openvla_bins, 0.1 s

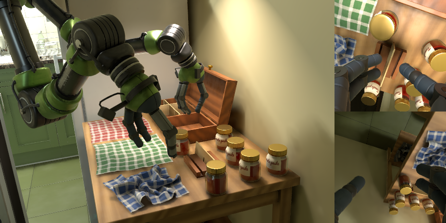R -22 65 669, 26 84 47, -66 -20 72, 72, tips 0 -45 145, 12 44 147, -12 44 147. L 82 -9 1099, 3 99 16, 88 -10 46, 25, tips 0 22 146, 12 -20 147, -12 -21 147. Base. Camera 522, -7 -94 -33

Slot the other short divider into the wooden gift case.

128 128 128 128 128 128 146 128 128 128 128 128 128 128 128 128 131 130 118 129 136 130 50 128 128 128 128 128 128 128 128 128 128 128 128
